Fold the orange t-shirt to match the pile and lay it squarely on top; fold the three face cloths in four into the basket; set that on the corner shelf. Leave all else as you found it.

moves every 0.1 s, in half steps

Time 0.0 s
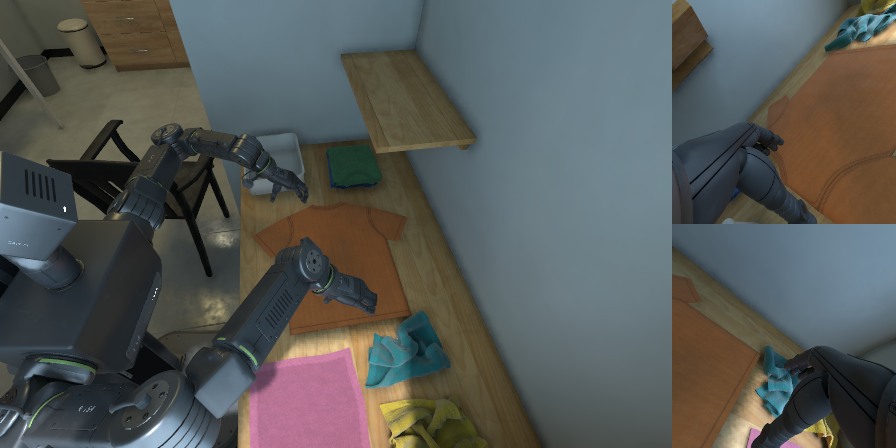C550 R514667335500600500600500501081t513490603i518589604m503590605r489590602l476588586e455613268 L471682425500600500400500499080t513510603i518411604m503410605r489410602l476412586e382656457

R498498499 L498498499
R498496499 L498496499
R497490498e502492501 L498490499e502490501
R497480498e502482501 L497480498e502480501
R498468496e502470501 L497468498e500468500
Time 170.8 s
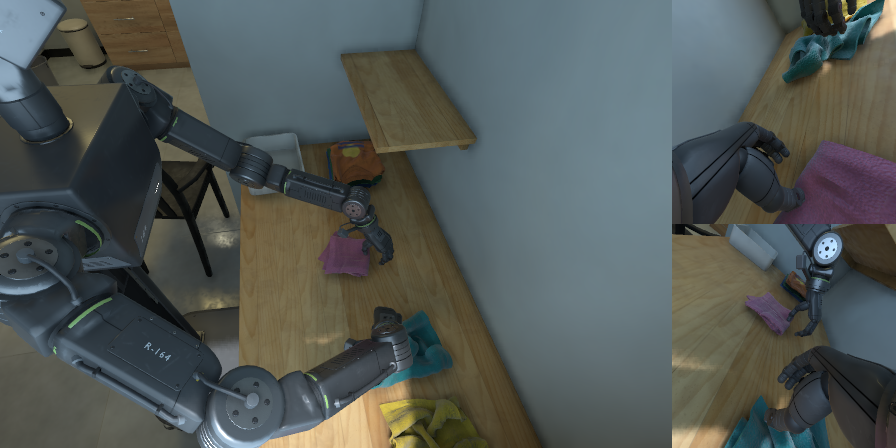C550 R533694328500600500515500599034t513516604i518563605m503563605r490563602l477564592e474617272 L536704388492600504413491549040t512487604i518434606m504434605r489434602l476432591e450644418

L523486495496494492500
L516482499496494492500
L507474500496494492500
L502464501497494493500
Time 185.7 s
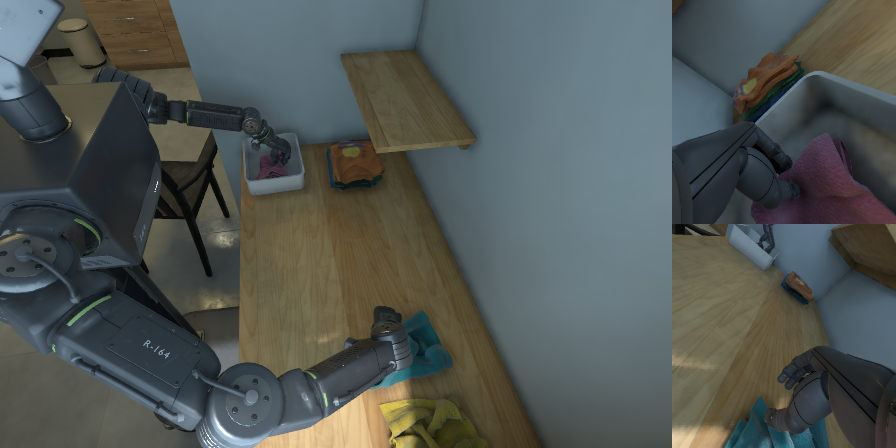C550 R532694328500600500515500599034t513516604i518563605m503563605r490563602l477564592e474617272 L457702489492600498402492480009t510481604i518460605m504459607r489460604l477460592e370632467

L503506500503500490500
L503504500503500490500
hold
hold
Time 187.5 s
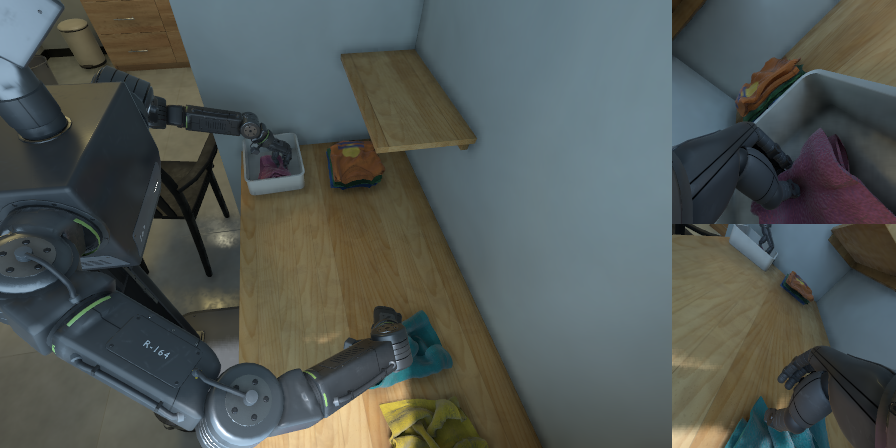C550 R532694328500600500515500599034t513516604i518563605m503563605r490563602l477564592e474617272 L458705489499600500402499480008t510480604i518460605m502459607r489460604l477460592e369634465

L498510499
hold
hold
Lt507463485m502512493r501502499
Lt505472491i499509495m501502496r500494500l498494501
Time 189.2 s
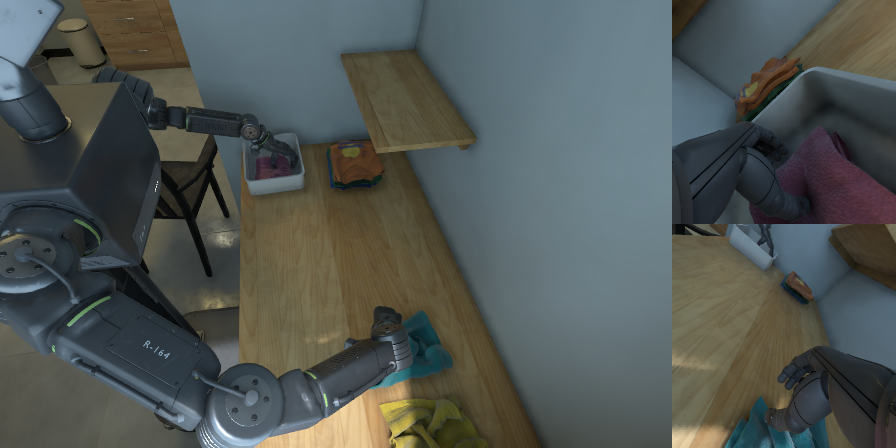C550 R533694328500600500515500599034t513516604i518563605m503563605r490563602l477564592e474617272 L459706489500600500402500480054t513496604i517429606m503429605r490429602l477428592e370635464

hold
Lt500498501
hold
L496496499500500500500t500498501
L496490499t500497500
L496478499
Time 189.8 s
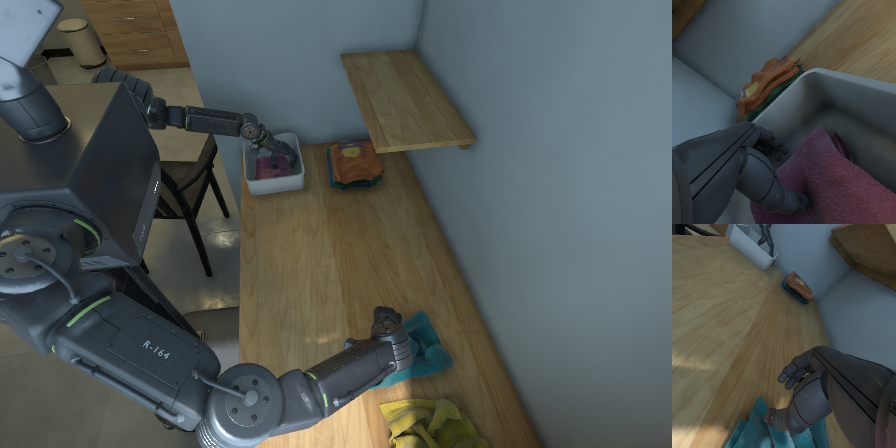C550 R532694328500600500515500599034t513516604i518563605m503563605r490563602l477564592e474617272 L458705489500600500402500480052t513494605i517429606m503429605r490429602l477428592e369634465

L496468499t500498500
L494456498t500498500
L491452496t499499500
L487452493500502503500
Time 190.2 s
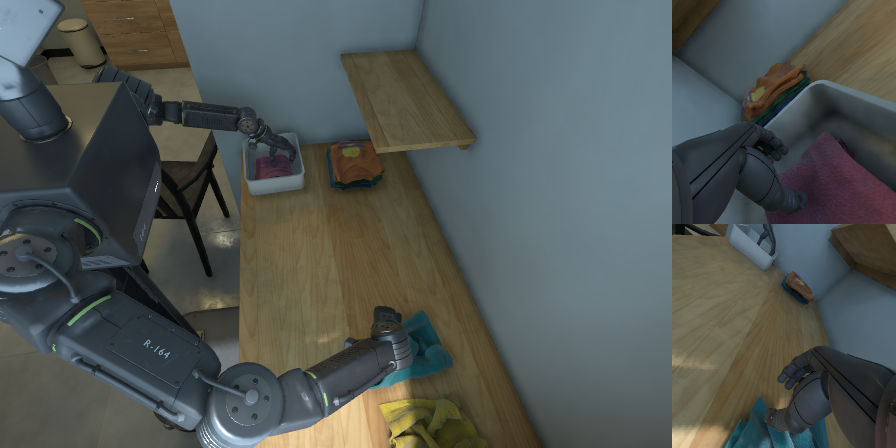C550 R532694328500600500515500599034t513516604i518563605m503563605r490563602l477564592e474617272 L458699489500600500402500480050t513492605i517429606m503429605r490429602l477428592e367631466

L487452493499506504500
L485454490500508507500t500501500
L483454486499510509500
L478456482499510509500
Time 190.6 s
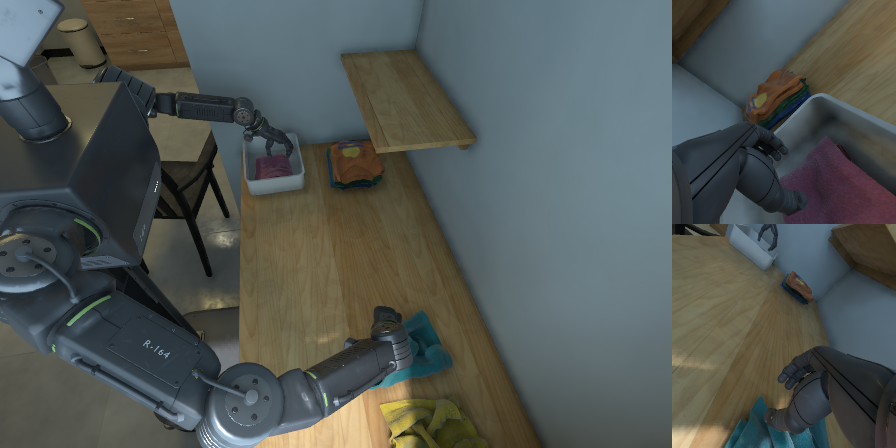C550 R533694328500600500515500599034t513516604i518563605m503563605r490563602l477564592e474617272 L455690488496600500401496484050t513492605i517429606m503429605r490429602l477428592e364626468

L475458480499510509500
L474462479497510508500
L475466477498508506500
L478474479498506506500
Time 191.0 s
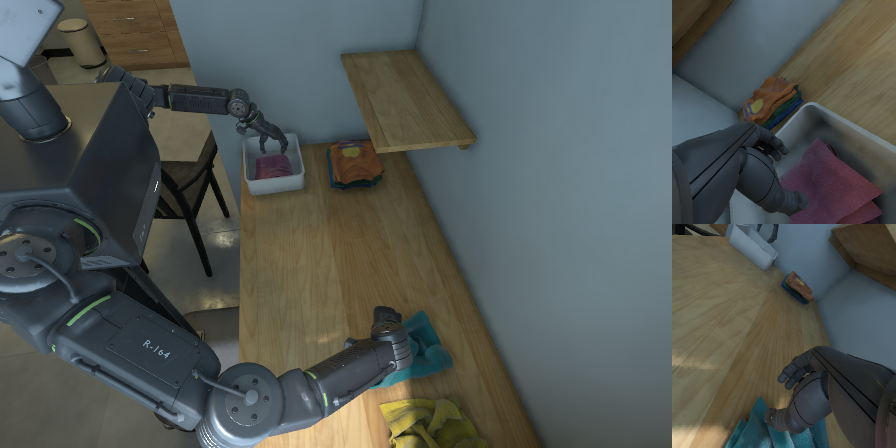C550 R532694328500600500515500599034t513516604i518563605m503563605r490563602l477564592e474617272 L451684484492600499401492490050t513492605i517429606m503429605r490429602l477428592e360622468

L482482484499504504500
L490490490
hold
hold
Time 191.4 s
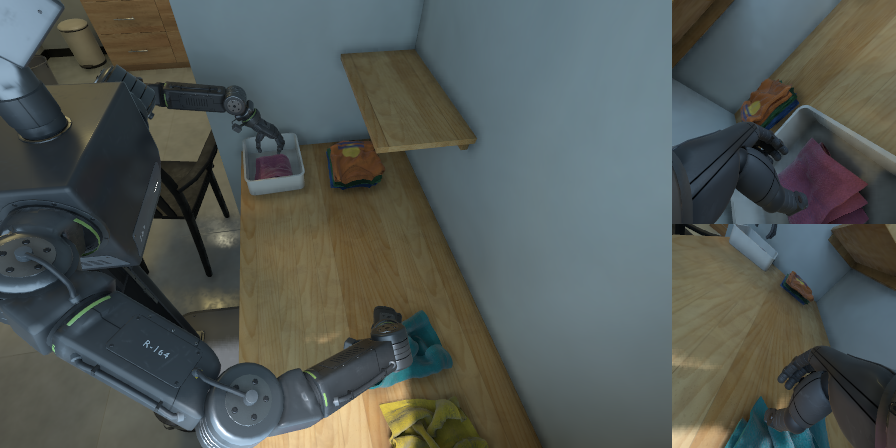C550 R532694328500600500515500599034t513516604i518563605m503563605r490563602l477564592e474617272 L449681482490599499401490491050t513492605i517429606m503429605r490429602l477428592e358621468

L498498499
hold
L498498499500502500500t500499500i500501500m500503500r500503500l500503500
R500498497497498498500 L499496494t500497500i500504500m500505500r500505500l500505500
R501498496491498499500 L503496490500504500500m500505500l500505500e502510497
R502500497482498497500 L504494483501506498500t500496500i500504500m500505500r500504500l500504500e501518491
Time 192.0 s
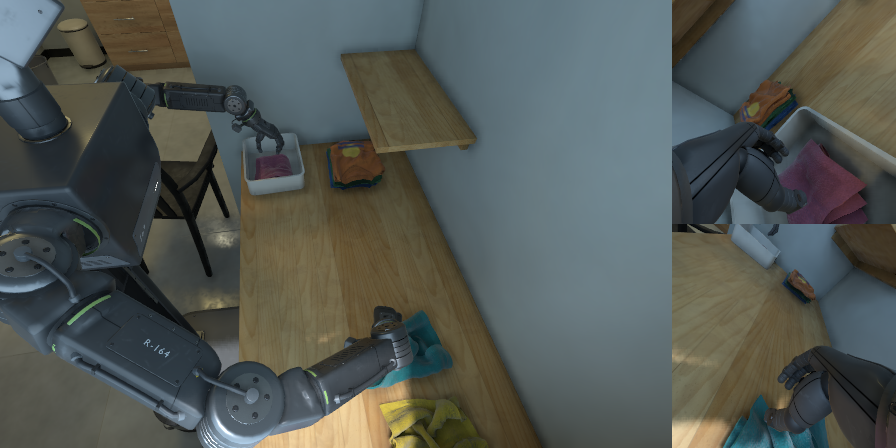C550 R533694328500600497514503599034t513516604i518563605m503563605r490563602l477564592e475616272 L449681482490599499401490493044t513490605i517432606m503434605r490433602l477433592e359621468

R504502498478496496500 L508494479500508497500t500496500i500504500m500503500l500502500e503522490
R504506498474496496500 L507492473500510497500t500496500
R505510496471496496500 L509492470500512497500t500494499i500504499m500502499
R505514496468496497500 L511492464501516496500t500499500i500501500m501500500
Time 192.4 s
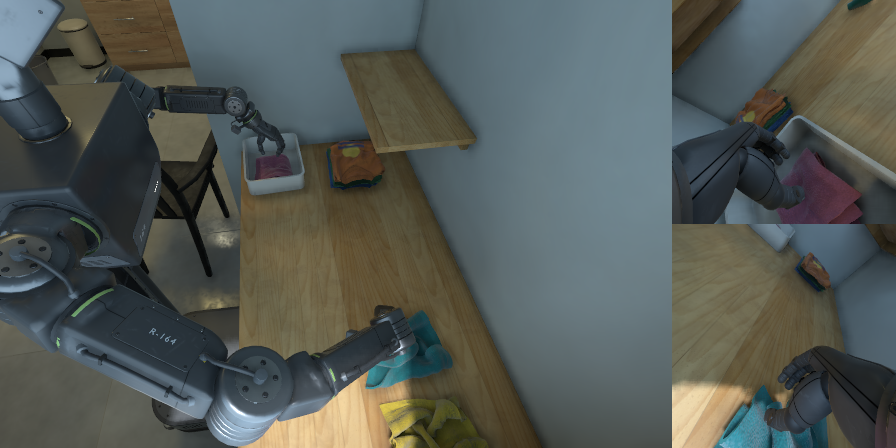C550 R534695327502598481512519597034t513516604i518563605m503563605r490563602l477564592e478613276 L451680477491600500400491499034t513484604i517437605m503437605r490435602l477434592e359624466

R504516498468496497500 L514490460499518494500m500499500
R501518498466496496500 L515490454499520494500t500501500m500499500
R500524500469496495500 L516490450499520494500
R499530502475496497500 L517492448499520494500
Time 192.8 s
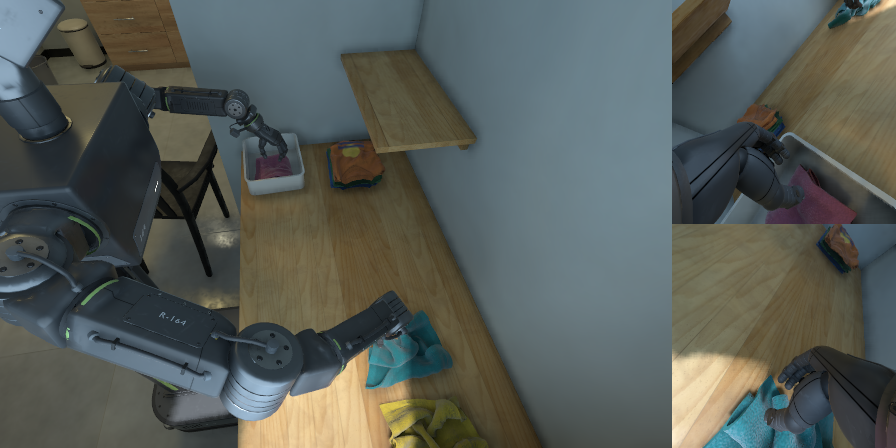C550 R535699326505592462510537592034t513516604i518563605m503563605r490563602l477564592e481612283 L454679469494600501401494511036t513485605i517436606m503436605r490435602l477434592e360623467

R499538502482498497500 L517492446499522494500
R498540499 L515494444499522494500
R498538499e499522529 L515494444499522494500
R497526498 L514494446497522493500
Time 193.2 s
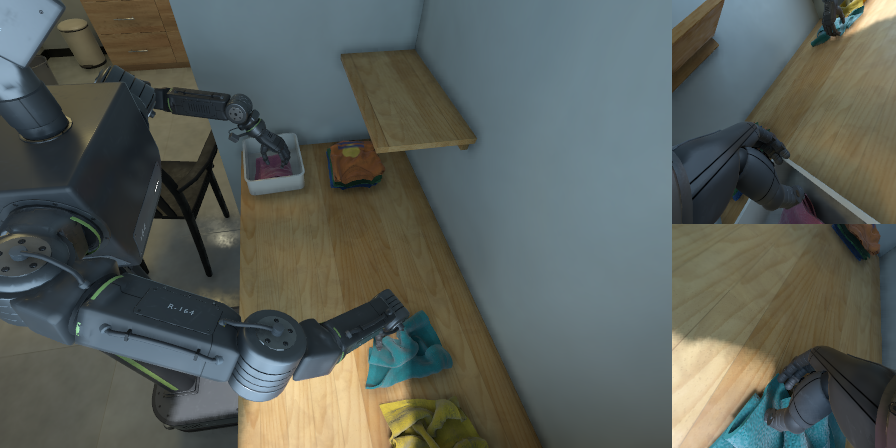C550 R535706326506590457510542590034t513516604i518562605m503563605r490563602l477564592e481615289 L457678460497600501403497524036t513485604i517436606m503436605r490435602l477434592e362623468

L514496443497522493500
R496504502 L514498443499520494500
R495502507 L514500443498516496500
R492502514 L514500443498516496500
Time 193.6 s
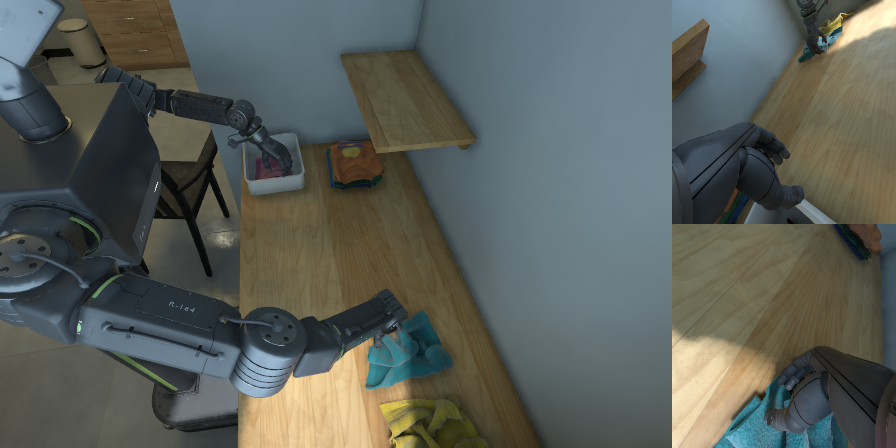C550 R534707327506590457510542590032t513516604i517559605m504562605r490563602l477564592e481616291 L460678450501600500406501535036t513485604i517436606m503436605r490435602l477434592e365624469

R490502520i501504501 L514500443498514496500
R486500530i501505501m500502501 L514502443498516496500
R484500536i501506501 L514502443498516496500
R484500540i501507501 L514504443497516498500
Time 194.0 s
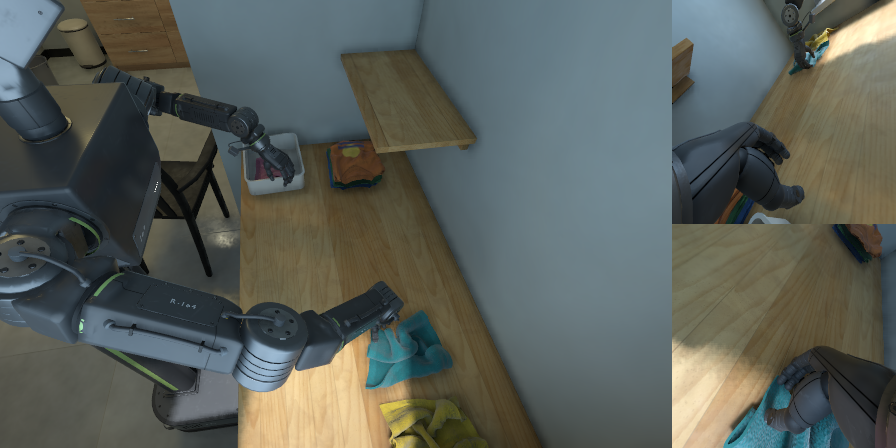C550 R533707333506590457510542590032t513516604i518559605m504562605r490563602l477564592e482616292 L462678441503600499410503544036t513485604i517436606m503436605r490435602l477434592e369626470

R485502541i500507501 L512506442497514498500
R487502542i500508501 L513506440498514496500
R489502543m500502500 L513508440498516496500
R489502543i501509501 L512508442498516496500
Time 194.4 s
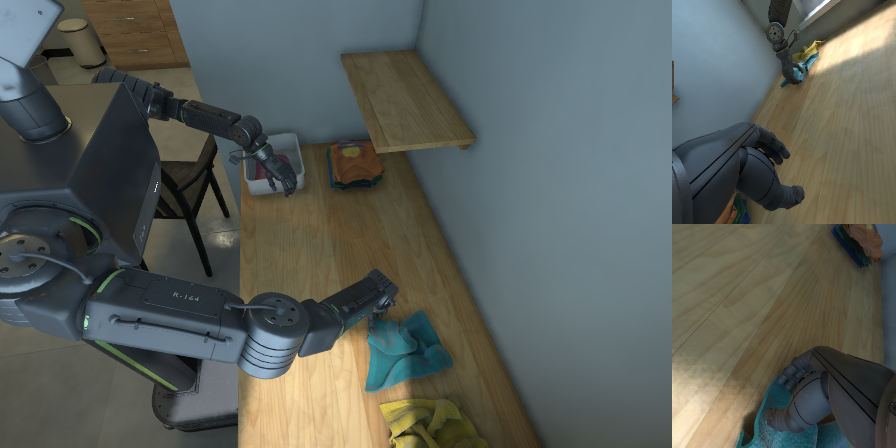C550 R531706339506590457510542590032t513516604i517560605m504562605r490563602l477564592e482616297 L464680432504600497414505551036t513485604i517436606m503436605r490435602l477434592e374629470

R489502543 L511510444498516496500
R489502543i501509501 L510510445498514496500
R489502543i500510500e499502539 L510510448497512498500
R490502542m499502500 L508510454498512499500
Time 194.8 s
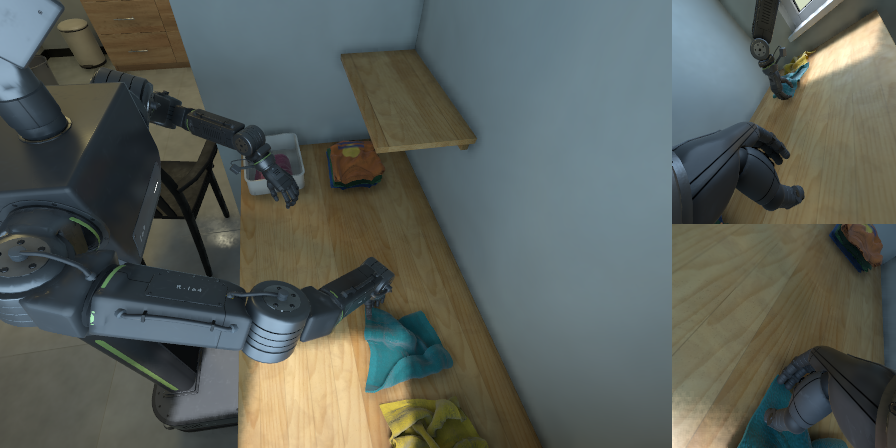C550 R530706347506590457510542590033t513516604i518561605m503563605r490563602l477564592e482616302 L466682422506600496419507558036t513485604i517436606m503436605r490435602l477434592e378634468

R491502540i500510501 L507508459498510499500
R492502539i501510501 L506508465500508497500
R493502534 L505506469500508497500
R494502525m500501501 L503506475498506499500
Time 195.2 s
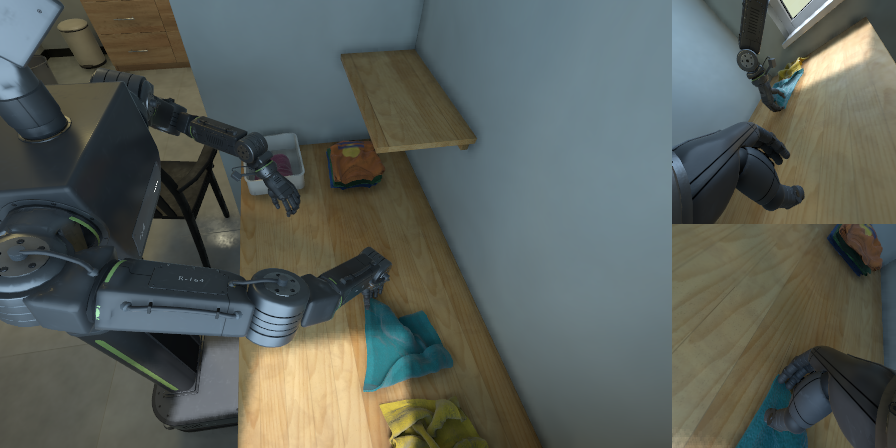C550 R529706354506590457510542590034t513516604i517562605m503564605r490563602l477564592e482617308 L468683415506600495423508563036t513485604i517436606m503436605r490435602l477434592e381638466

R494504518 L503502482498504499500
Rm501500501 L499502487
R495504504
Ri501510501
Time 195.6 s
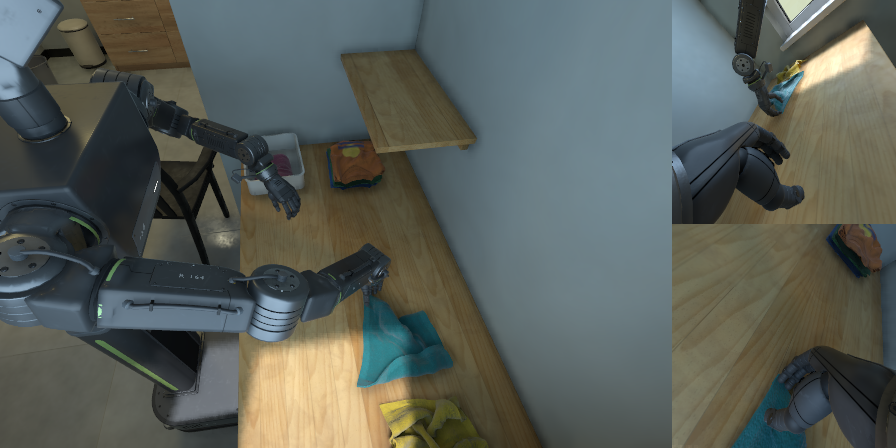C550 R529706356506590457510542590034t513516604i518562605m504563606r490563602l477564592e481617310 L468684413507600494424509564036t513485604i517436606m503436605r490435602l477434592e382640465

hold
Rm500501500
R497502498t500499500i501511501m500502500r500501500l500501500 L501498498
R496496495502500501500 L507500493500502500500
R496490492503500502500i501511501m500502500 L515500486502502501500
R497480488508502503500t500499500 L525502476502504501500
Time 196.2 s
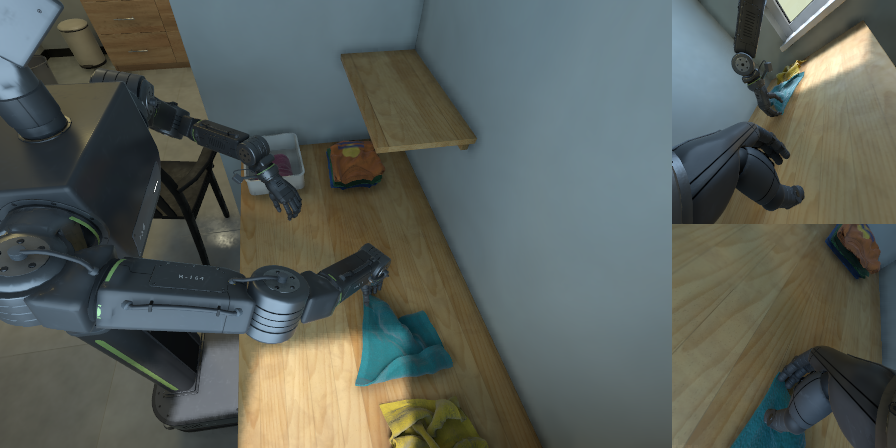C550 R529706356506591458510541590037t513516604i518567606m504565606r490564602l477565592e482617309 L469684413506600494424508565036t513485604i517436606m503436605r490435602l477434592e383641464

R499472484510504503500m500499500 L533504467503504502500
R499466477513504502500i500503500 L544506460503506502500
R498466472515504503500i499494500 L552506451503506502500
R496468460515506503500i499491499 L561508443503508502500
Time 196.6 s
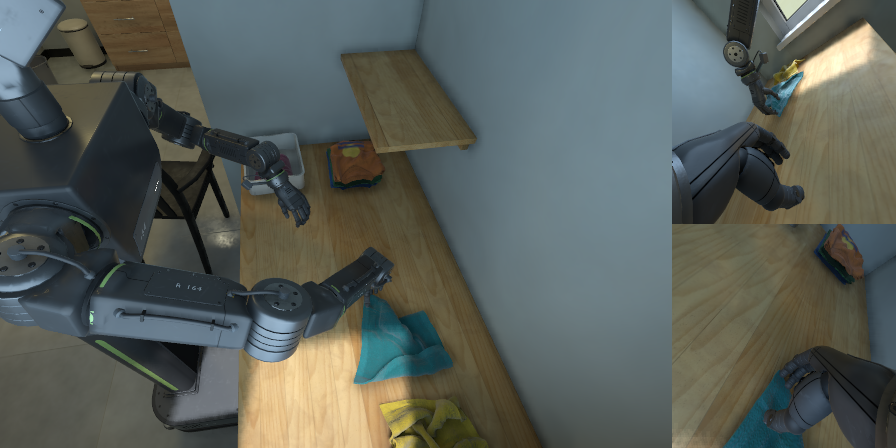C550 R529701353504593464511535593040t512515604i518572606m504564606r490564602l477565592e483614300 L476685406504600496426506567036t513485604i517436606m503436605r490435602l477434592e392647459

R497472453515506503500e501482437 L567510437505508503500
R496476443515506503500e496484430 L571512435505508503500
R497478436517504504500e489490426 L572514434505508503500
R496480430517504504500i500499500e483496424 L572514434503508502500
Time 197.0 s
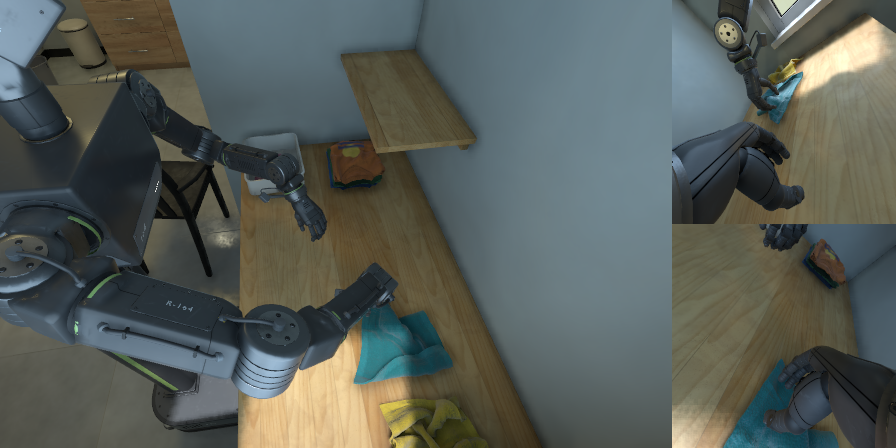C550 R528697344501596473514527595036t512515604i518564605m504564606r490564602l477565592e482610288 L489688396502600499429502571036t513485604i517436606m503436605r490435602l477434592e408653449

R495482428515504503500 L569514434503508502500
R495488428515506503500 L569516434503508502500
R494490429515506503500 L568518436502506501500
R494494432515504503500 L570518437500506500500
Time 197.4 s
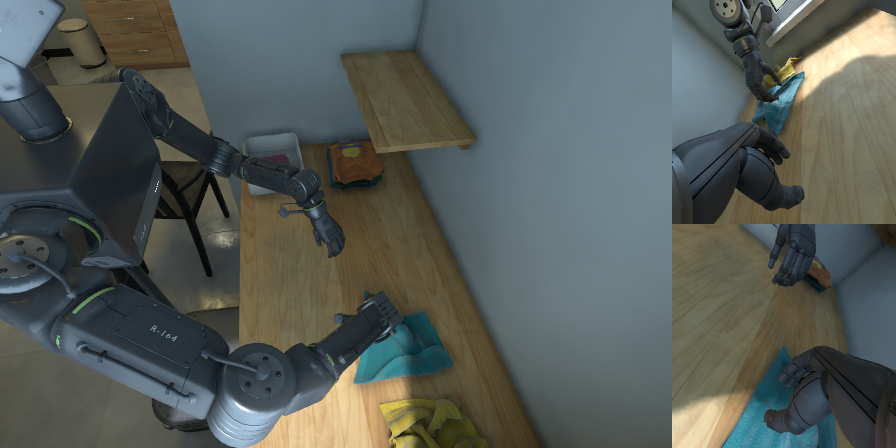C550 R528694332499598482517518597036t512515604i518563605m504564606r490564602l477565592e478611275 L501691384499600500433499574036t513485604i517436606m503436605r490435602l477434592e423655438

R494496432514504500500 L568520436
R495500435511504498500 L568520436500504497500
R495502435511504498500 L568522436500504497500
R494504437511502498500e475506463 L565524436500506497500
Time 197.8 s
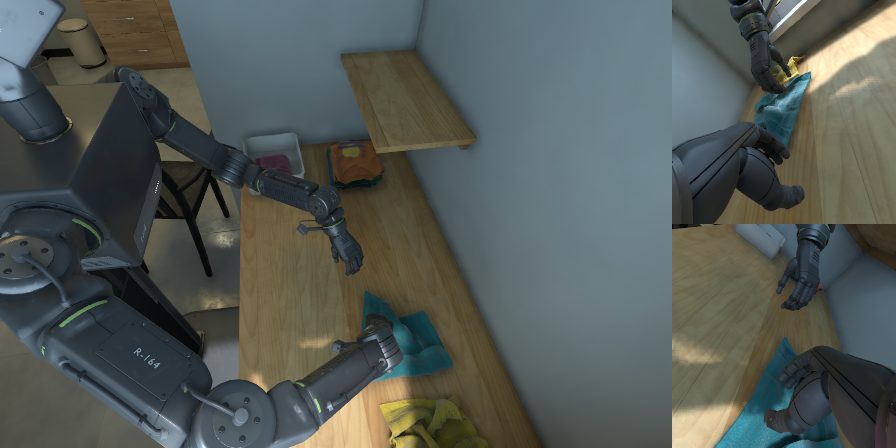C550 R527694321499600490519510598036t512515604i518563605m504564606r490564602l477565592e472612265 L514695372499600500435499576036t513485604i517436606m503436605r490435602l477434592e435653426

R494504437508502499500e473508466 L566526439
R494506439508502499500e477508471 L561526443498504499500
R495506445508502499500 L556524446498504499500
R494508454508502499500 L545520454
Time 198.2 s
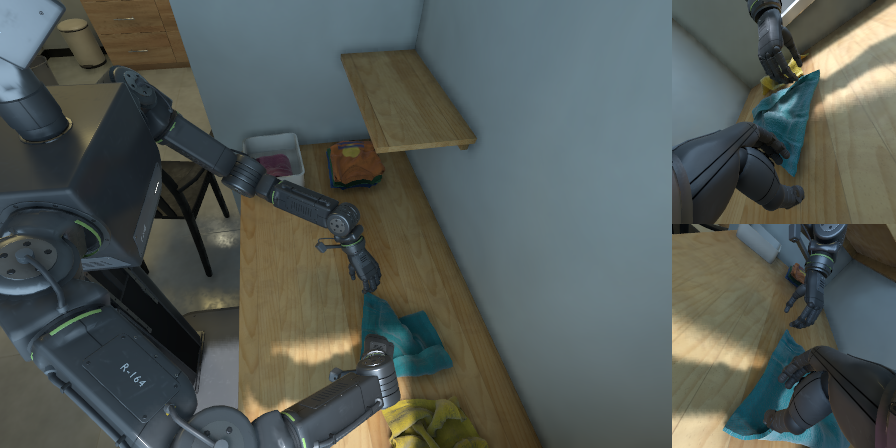C550 R526695310499600496520504598036t512515604i518563605m504564606r490564602l477565592e467614259 L525699361499600500438499578036t513485604i517436606m503436605r490435602l477434592e446648413

R495506462506502499500 L540516462500502497500e550454447
R495506472504502498500 L530514472e542456459
R495504479 L521510481e536462467
R497502488503500500500 L511506491500500500500e521476478
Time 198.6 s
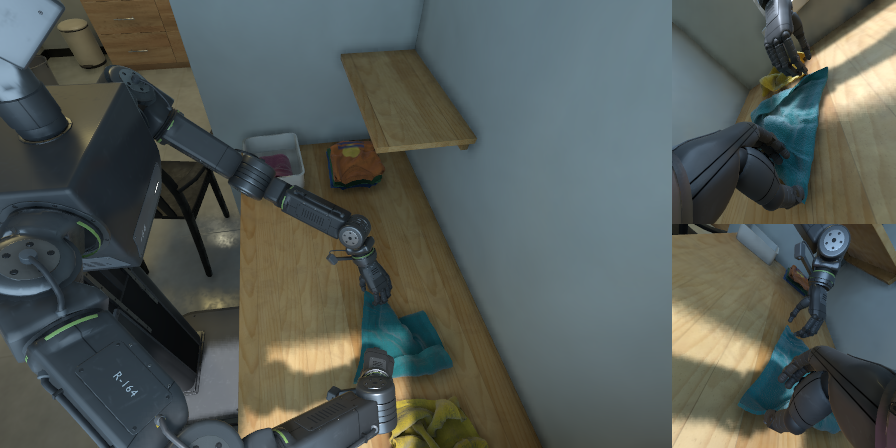C550 R526697304500600499521501598036t512515604i518563605m504564606r490564602l477565592e465615256 L531702355500600500438500579036t513485604i517436606m503436605r490435602l477434592e453641405

R498500496
R497498500500500500500
R498498503
hold
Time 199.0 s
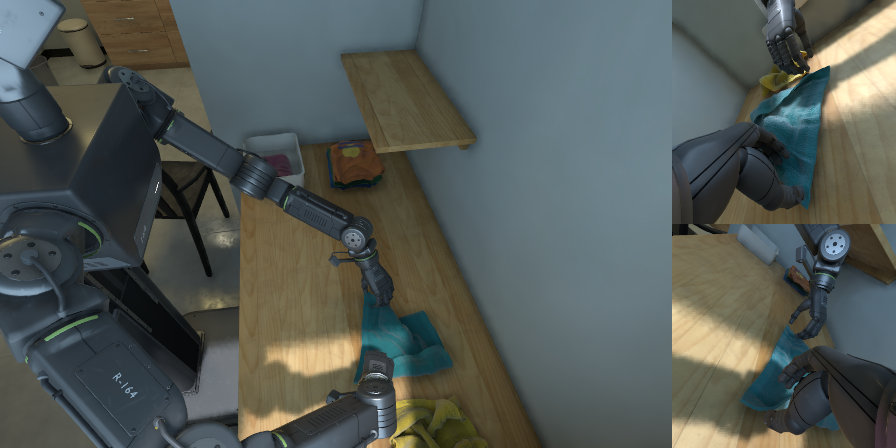C550 R526697303500600500521500598036t512515604i518563605m504564606r490564602l477565592e464615256 L532703355499600500439500579036t513485604i517436606m503436605r490435602l477434592e454640404

hold
hold
L496496502
L495496504
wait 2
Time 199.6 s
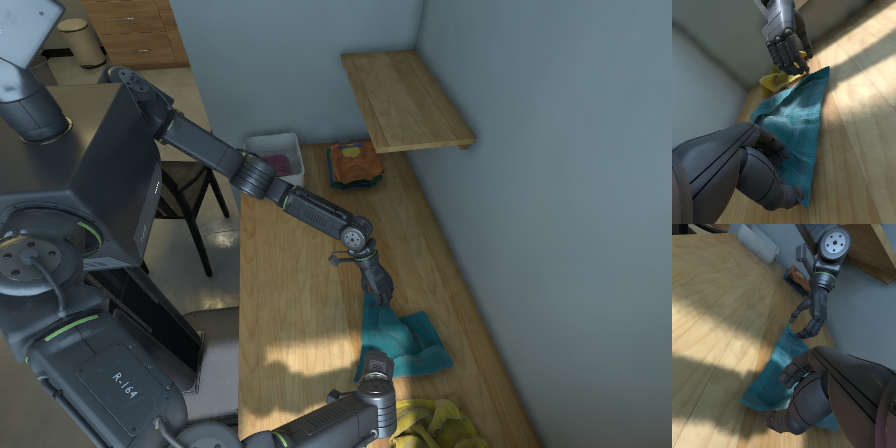C550 R526697303500600500521500598036t512515604i518563605m504564606r490564602l477565592e464615256 L532703355499600500439500579036t513485604i517436606m503436605r490435602l477434592e454640405

hold
hold
R493502500 L498500503
R490506497 L499502502
R486512495 L499506502e509488494
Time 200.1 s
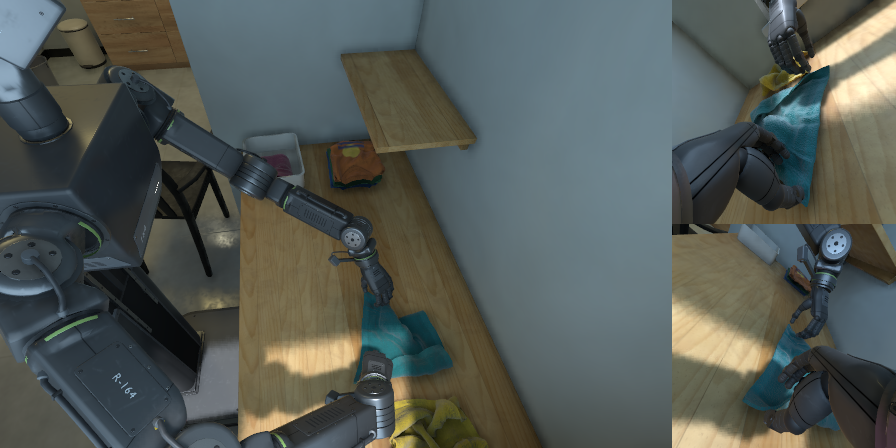C550 R525698303500600500521500598036t512515604i518563605m504564606r490564602l477565592e464615256 L532703355499600500438500579036t513485604i517436606m503436605r490435602l477434592e454640405

R485516494 L499510502e512486494
R482520494 L499512502e511484491
R483524496 L500514503e512486487
R487526498 L502512501e513484482
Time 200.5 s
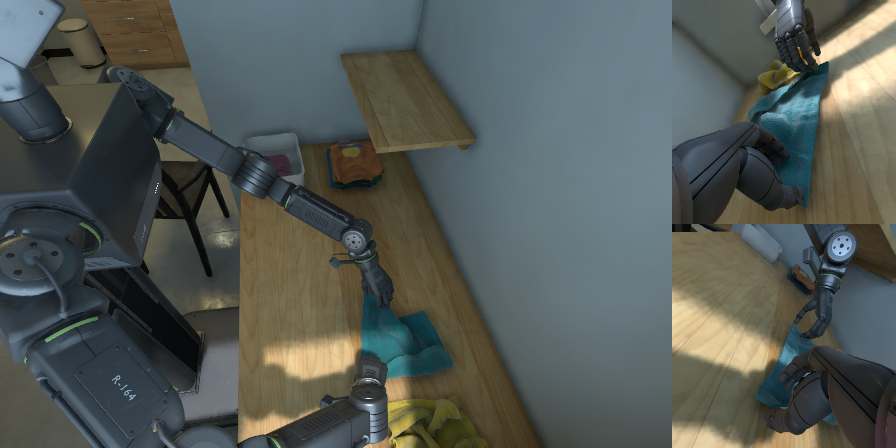C550 R523702302500600500521500598036t512515604i518563605m504564606r490564602l477565592e463617255 L533706355499600500438500579036t513485604i517436606m503436605r490435602l477434592e456638404

R491526499 L502512501e512482479
R494526501 L500512500e513480475
R494526501 L502512501e510478473
R496522502 L499510502e510482475
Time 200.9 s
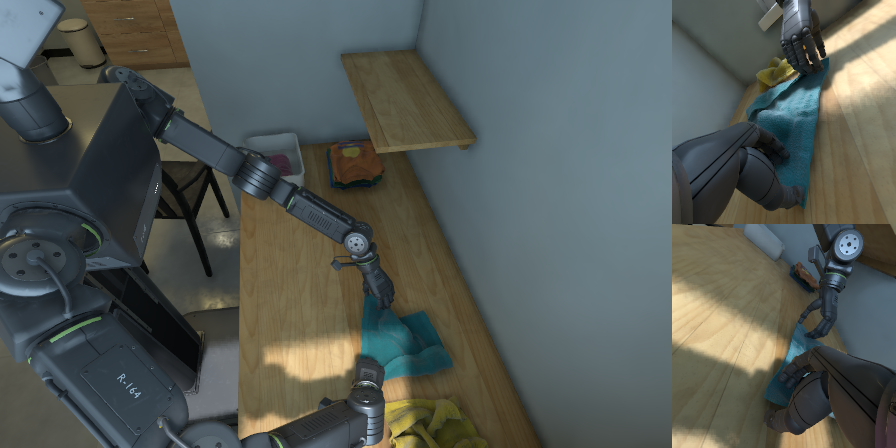C550 R522707302500600500521500598036t512515604i518563605m504564606r490564602l477565592e463620257 L533708355500600500439500579036t513485604i517437606m503436605r490435602l477434592e457635400

R497516500 L497506500e507486480
R497510500 L496504502e505490486
R499504502 Li501499500m500499501e503494490
hold
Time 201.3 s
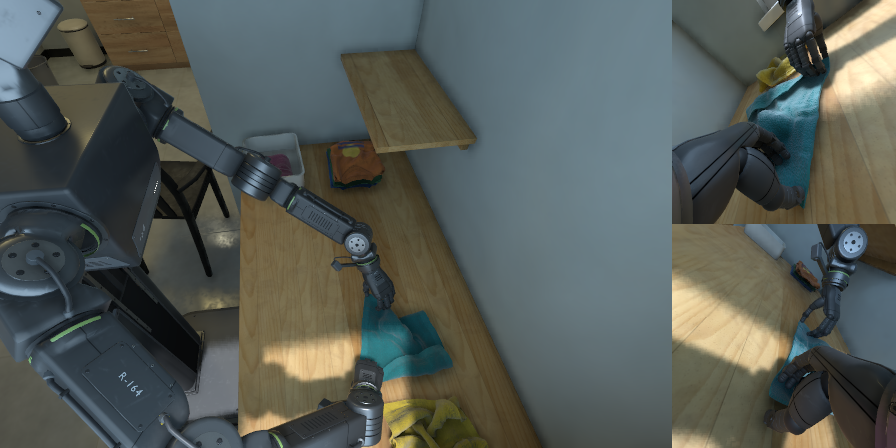C550 R522708302500600500521500598036t512515604i518563605m503564605r490564602l477565592e463622258 L534708355500600500439500579035t513485604i518438605m503437605r490436602l477434592e458633398

L495504504
Li500498500
Rt500503500i500498500m500497500r500497500l500497500 Lt500497500i500502500m500502501r500503500l500503500
R498500506t500505500i500495500m500495500r500495500l500495500 Lt500495500i500504500m500504500r500505500l500505500
R500500510m500495500r500495500 Lm500505500r500505500l500505500
R501500513t500504500i500495500m500495500r500494500l500495500 Lt500495500i500505500m500505500r500506500l500505500
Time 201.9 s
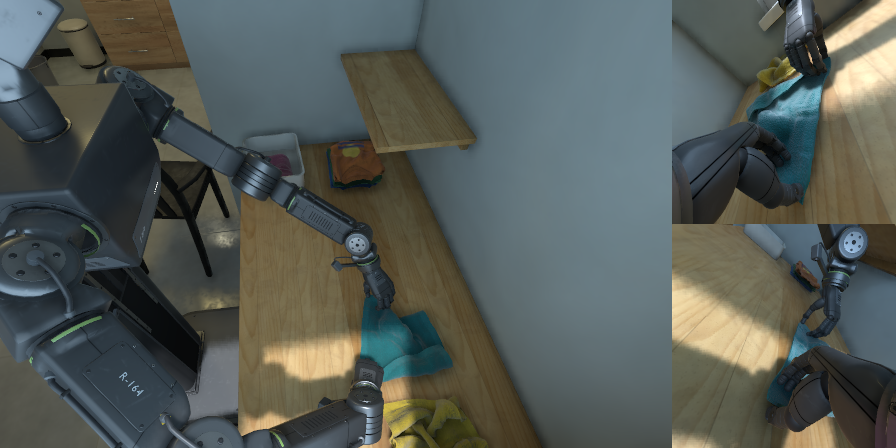C550 R522708303500600500521500598027t513519605i517559605m503559605r490559602l477561592e463622258 L534708355500600500439500579029t513482605i518440605m504441605r490440602l477439592e458633398

R501500513t500504500i500495500m500495500r500494500l500495500 Lt500495500i500505500m500504500r500506500l500505500
R501500513t500504500i500496500m500495500r500494500l500495500 Li500505500m500504500r500506500l500505500
R501500513t500504500i500496500m500496500r500494500l500495500 Lt500495500i500505500m500504500r500506500l500505500
R500500514t500504500i500496500m500496500r500494500l500495500 Lt500495500i500505500m500504500r500506500l500505500
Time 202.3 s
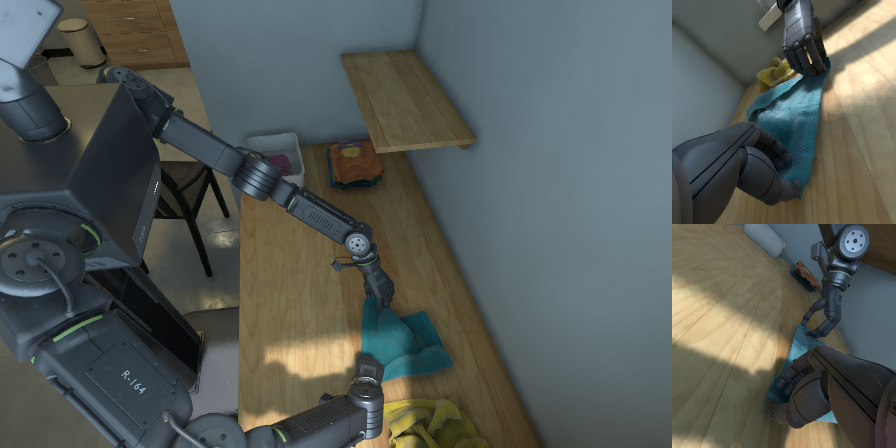C550 R522708304500600500521500598017t513523605i517553605m504553605r490553602l477555592e464622259 L534708355500600500439500579021t513478605i518444605m504445605r490447603l477445592e458633398

R500500514t500505500i500497501m500496501r500494500l500495500 Lt500495500i500505500m500504501r500506500l500505500
R500500514t500505500i500497501m500496501r500494500l500495500 Lt500494500i500506500m500504501r500506500l500505500
R500500514t500505500i500497501m500496501r500494500l500495500 Lt500494500i500506500m500505500r500506499l500505500
R500500514t500505500i500496500m500496500r500494500l500495500 Lt500494500i500506500m500506500r500506499l500505500
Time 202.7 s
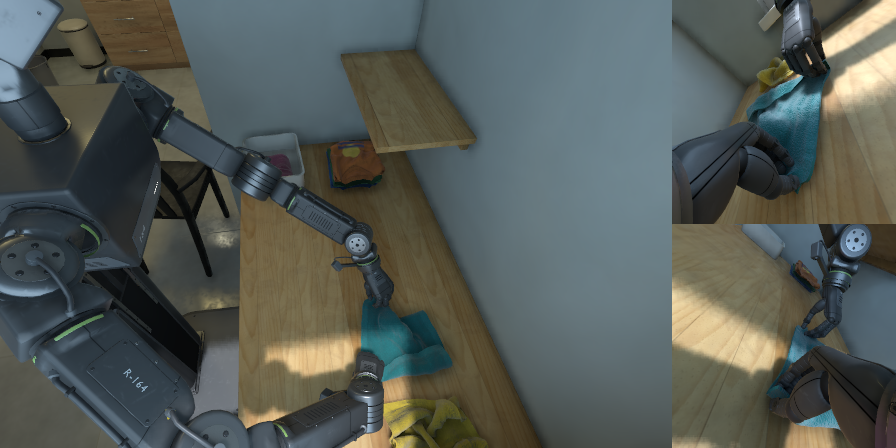C550 R523708307500600500521500598004t513529605i517546605m504545605r489544603l477548592e464622260 L534708355500600500439500579009t513472605i518451606m504450605r490455602l477452592e459633398

R501500516t500505500i500495500m500496500r500494499l500495500 Lt500493500i500507500m500506500r500506500l500505500
R501500513t500506500i500495500m500496501r500495499l500495500 Lt500493499i500507499m500505499l500505500
R501500513t500508499i500495499m500496500l500494500 Lt500492499i500508498m500506499r500504500l500505500
Rt500504499i500495498m500495500 Lt500492499i499508498m500506500l501505500
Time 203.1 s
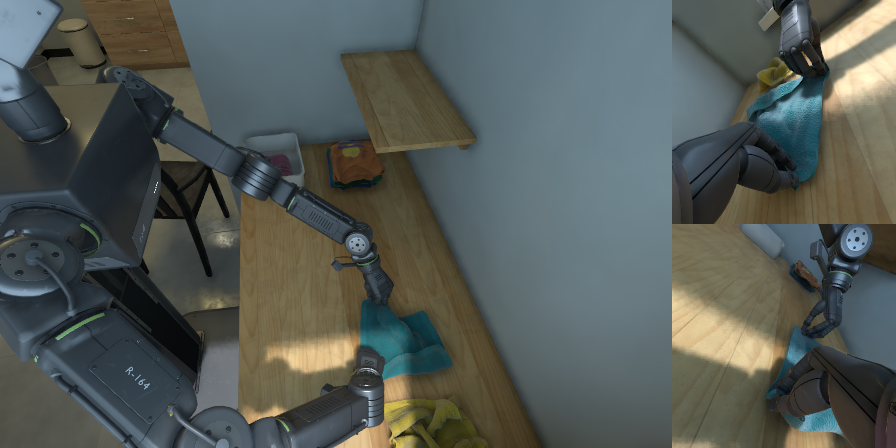C550 R523708309500600500521500598001t513529606i518543606m504542606r489539602l476542592e465622261 L534708355500600500438500579001t513470606i518456606m503455606r490460602l476457592e459633398

Rt501520494i499491497m500496498 Lt500496499
Rt503532486i498484493m501493496 Lt500487496m500503498
R499502502t506541477i498479489m501491494 Lt502472489i498511495m501507496
Rt506540477 Lt504461480i498517491m501510494
